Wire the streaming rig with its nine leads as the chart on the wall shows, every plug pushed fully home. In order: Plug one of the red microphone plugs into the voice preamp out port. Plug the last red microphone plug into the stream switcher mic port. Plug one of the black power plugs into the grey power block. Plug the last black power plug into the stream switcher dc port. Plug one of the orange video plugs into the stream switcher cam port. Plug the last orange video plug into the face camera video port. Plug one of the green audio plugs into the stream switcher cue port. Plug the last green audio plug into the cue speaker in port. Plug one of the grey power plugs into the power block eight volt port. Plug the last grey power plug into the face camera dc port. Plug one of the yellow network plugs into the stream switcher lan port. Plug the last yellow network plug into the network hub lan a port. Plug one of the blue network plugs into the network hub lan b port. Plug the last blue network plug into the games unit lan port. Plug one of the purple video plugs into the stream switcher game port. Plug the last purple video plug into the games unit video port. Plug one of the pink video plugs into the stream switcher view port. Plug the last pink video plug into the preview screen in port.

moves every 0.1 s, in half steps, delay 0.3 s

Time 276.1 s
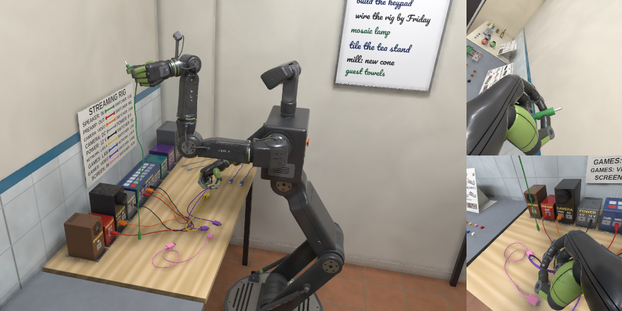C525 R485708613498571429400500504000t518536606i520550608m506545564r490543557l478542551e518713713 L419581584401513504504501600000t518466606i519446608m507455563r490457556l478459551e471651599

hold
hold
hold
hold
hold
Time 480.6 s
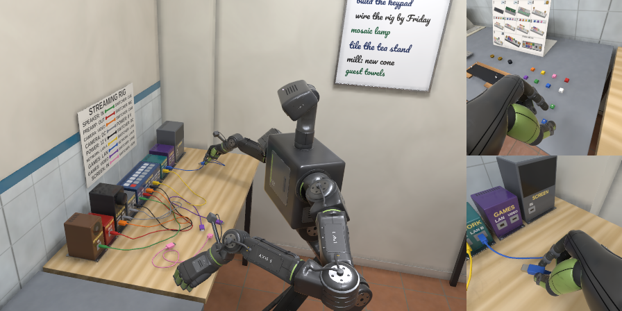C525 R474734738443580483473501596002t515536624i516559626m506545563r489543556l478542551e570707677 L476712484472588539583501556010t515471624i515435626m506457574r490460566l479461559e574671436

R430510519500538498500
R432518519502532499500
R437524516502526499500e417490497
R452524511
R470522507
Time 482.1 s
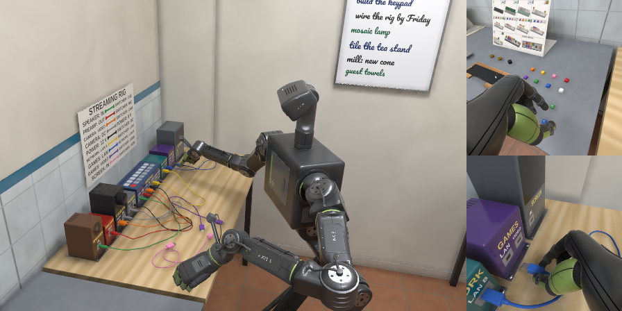C525 R443744747443581512521500598003t517534625i516559626m506545563r489543556l478542551e531709676 L476712484472588539583501556010t515471624i515435626m506457574r490460566l479461559e574671436

hold
R491494502504500501500t500515495
R482490508507498504500
R479488510509496504500
R484490509507496504500
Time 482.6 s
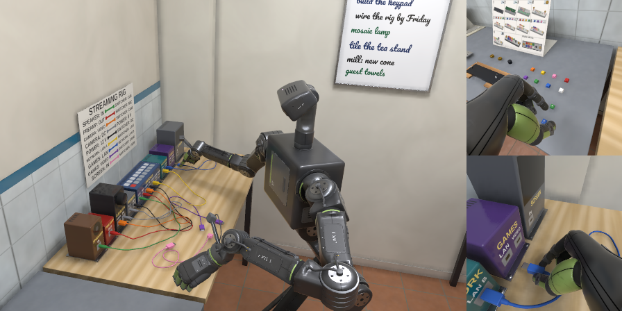C525 R443744748443581512521500598003t517534625i516559626m506545563r489543556l478542551e531710676 L476712484472588539583501556010t515471624i515435626m506457574r490460566l479461559e574671436

R485494505
R487496503502500500500
R487494503501502502500
R489496502500504502500
R492494498
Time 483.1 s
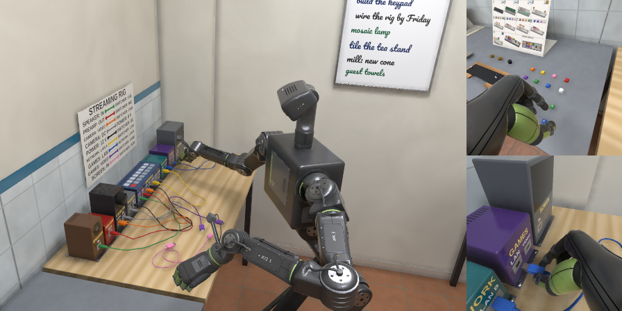C525 R438742750440579515518495598003t516535625i516559626m506545563r489543556l478542551e527708676 L476712484472588539583501556010t515471624i515435626m506457574r490460566l479461559e574671436

hold
R500496500500500500500
R501502502
R498500501498504501500
R494496499496510501500
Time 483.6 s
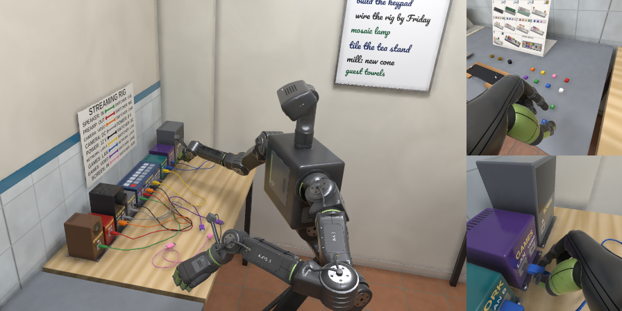C525 R436742750440579516520495598003t516535625i516559626m506545563r489543556l478542551e524707675 L476712484472588539583501556010t515471624i515435626m506457574r490460566l479461559e574671436

Rt502515495i503484494
Rt502518494i503481493
Rt503521492i504478491
Rt504524491i505476490
Rt505529487i506471486
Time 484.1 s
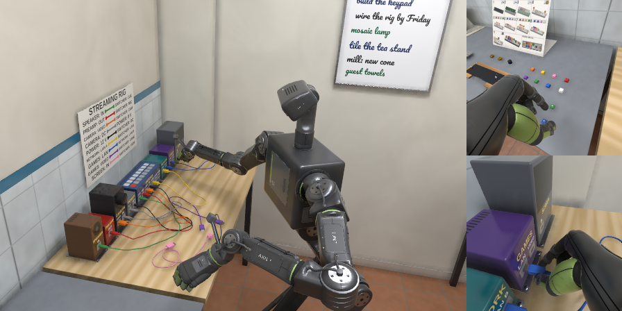C525 R435742751441579517524498597002t515535625i516559626m506545563r489543556l478542551e521706675 L476712484472588539583501556010t515471624i515435626m506457574r490460566l479461559e574671436

R494496499500498500500t505531486i506469485
R490496498500496500500
R488496497i506469484
R488498497500502502500
R486496497500504502500
R485498494498504501500
R482498496498504501500
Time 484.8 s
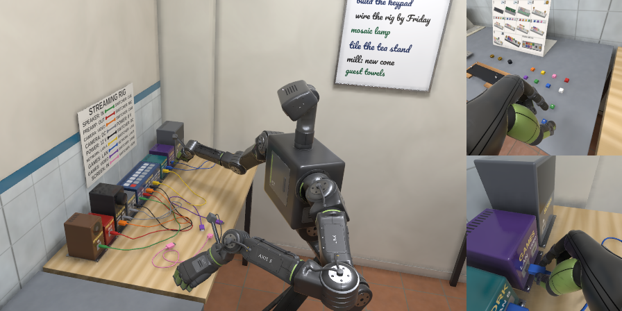C525 R434742751441579516523498597001t515536624i516559626m506545563r489543556l478542551e520706675 L476712484472588539583501556010t515471624i515435626m506457574r490460566l479461559e574671436

R481498495497504503500
R478498497497502503500
R476498497498502501500
R481498494t508529487
R483496492
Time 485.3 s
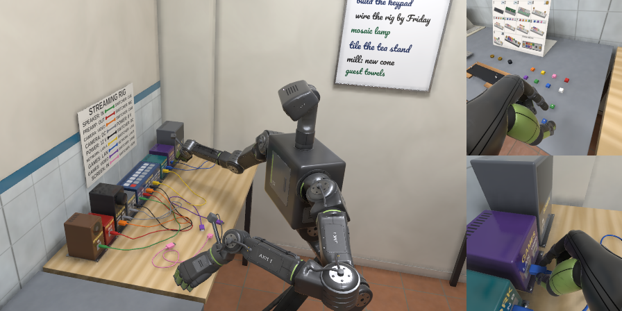C525 R433742751441579517528500596001t513537624i516560626m506545563r489543556l478542551e517704674 L477712484472588539583501556010t515471624i515435626m506457574r490460566l479461559e574671436

hold
R485498494
R488498497501496504500
R490498498501494502500t510528487
R492498500503494503500
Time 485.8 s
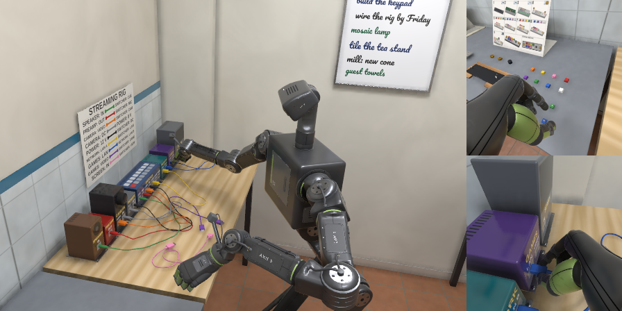C525 R432742751442580518530501595000t512538624i515561626m506545563r489543556l478542551e515703673 L477712484472588539583501556010t515471624i515435626m506457574r490460566l479461559e574671436

R494498501503494503500
hold
hold
Rt506522491i504475490
Rt502508498i501491498
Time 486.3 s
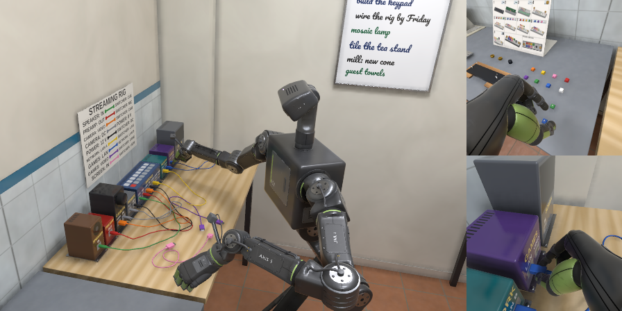C525 R432742751441579517526499596001t514537624i516560626m506545563r489543556l478542551e516704674 L477712484472588539583501556010t515471624i515435626m506457574r490460566l479461559e574671436

Rt500499500i499501500
Rt500497500i499503500
R494498499500498500500t501495500i500504499
Rt502491500i500506499m500499505r500498504l501498502
Rt501493500i500505499m500499504l501498505
R504496499i500501499m500499507r500498507l500499504
R504494499t500499500r500500504l500499503
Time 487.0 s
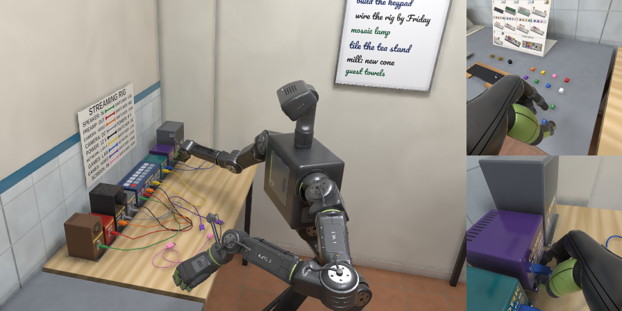C525 R430742751441579516525499597007t514533624i515565626m506545563r489543556l478542551e516704674 L476712484472588539583501556010t515471624i515435626m506457574r490460566l479461559e574671436

R507480497m500501504r500500504l500500502
R512464494i499499500m500501503
R521458478500490500500m500500502r500500502l501500502
R531462456500480500500m500500502r500500502e567522511
R535474436500472500500m500500502l500500502e583528507
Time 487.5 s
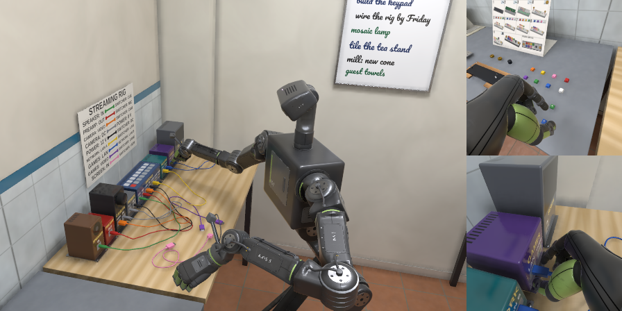C525 R431740751441579517525499597014t515527624i516567625m506544571r490541563l478539557e517704674 L476712484472588539583501556010t515471624i515435626m506457574r490460566l479461559e574671436

R536486426498466500500m500500502r500499501l500500502
R537494420498462500500
R535494420500462502500
R535496420500462502500
R533496421498460500500e574504501
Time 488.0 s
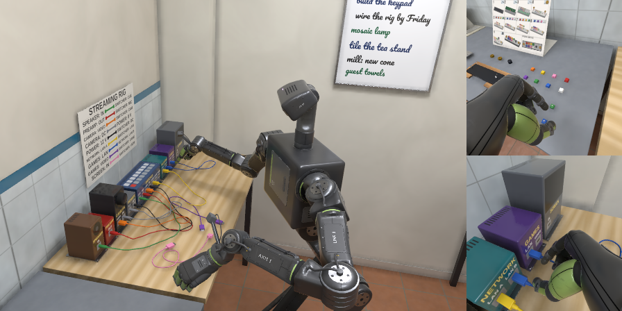C525 R439733736439579503504499600014t515527624i515567625m506544574r490541566l478539559e534710676 L476712484472588539583501556010t515471624i515435626m506457574r490460566l479461559e574670436

R533496421498460500500e569496504
R533496421498462501500e566494501
R533494419498462501500e562490500
R533496419498462500500e557486501
R531496419498462500500e553484502
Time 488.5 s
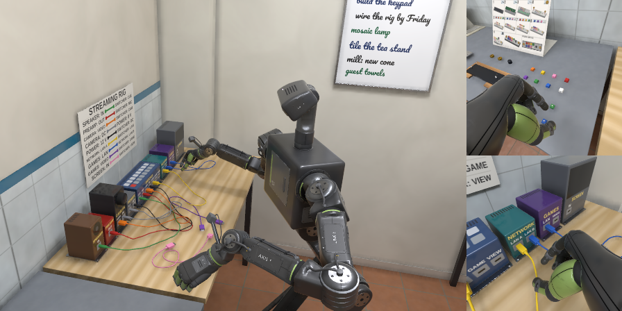C525 R448732714441579482469499595013t515527624i515567625m506544574r490540566l478539560e553713675 L476712484472588539583501556010t515471624i515435626m506457574r490460566l479461559e574671436

R531498421498462500500e551482503
R531498421498462501500e546480505
R531500421498462501500
R531504419500462500500
R531508419500462500500
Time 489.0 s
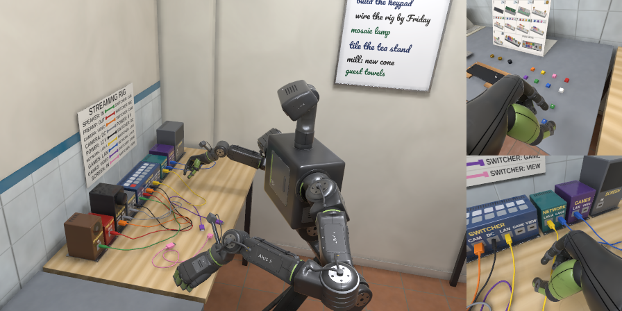C525 R456732692451579463439499579013t515527624i515567625m506544574r490540566l478539560e568710675 L476712484472588539583501556010t515471624i515435626m506457574r490460566l479461559e574671436

R529510418498462500500
R529510420498462500500
R529510420498462500500
R529512418498462500500
R529512418498462501500
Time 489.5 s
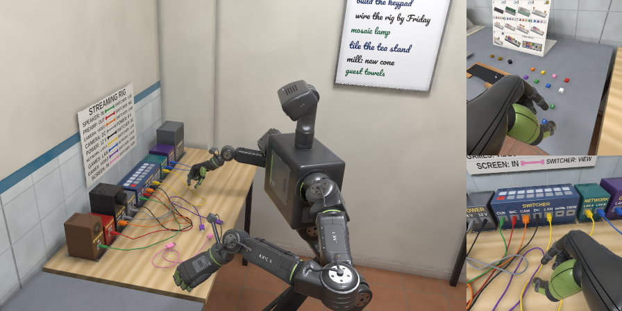C525 R465734670466579449416499554013t515527624i515567625m506544574r490540566l478539560e578705675 L476712484472588539583501556010t515471624i515435626m506457574r490460566l479461559e574671436

R529510418498462501500
R529510418500462500500
R529512418500462500500
R527512418498462500500
R527510420498464500500
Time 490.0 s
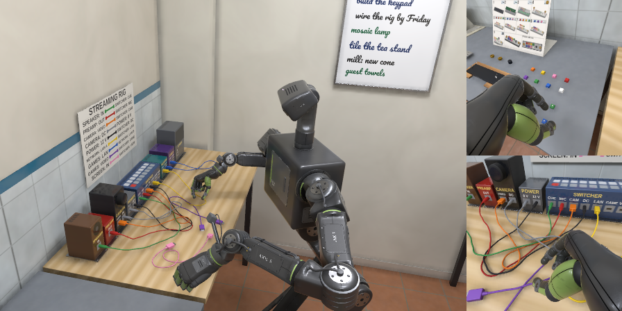C525 R474737648486579440402499522013t515527624i515567625m506544574r490540566l478539560e581702677 L476712484472588539583501556010t515471624i515435626m506457574r490460566l479461559e574671436

R526510424500466500500e476494515
R524508432500470500500e474496515
R518506449500476500500e477500509
R512504466500484500500
R506500483500492500500
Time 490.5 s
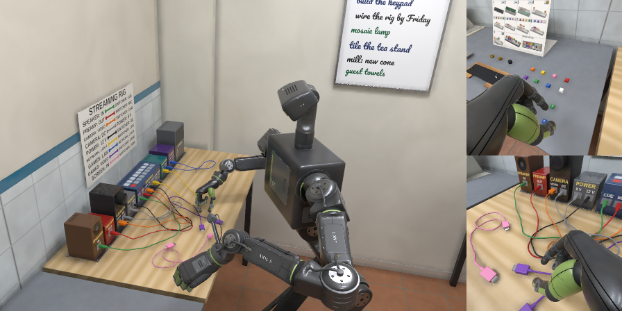C525 R482741627506579439401499489013t515527624i515567625m506544574r490540566l478539560e577701679 L476712484472588539583501556010t515471624i515435626m506457574r490460566l479461559e574671436

R503500495
hold
hold
hold
hold
R498500501
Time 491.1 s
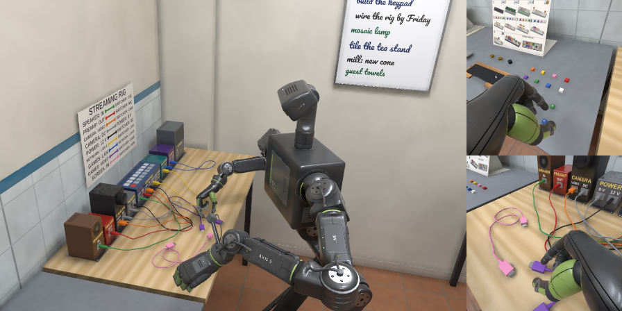C525 R484742620513579440402499479013t515527624i515567625m506544574r490540566l478539560e573701681 L476712484472588539583501556010t515471624i515435626m506457574r490460566l479461559e574671436

hold
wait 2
R493508496t500496500i500503500
R484518490498502500500
R478524487498504500500
R478528487500506498500
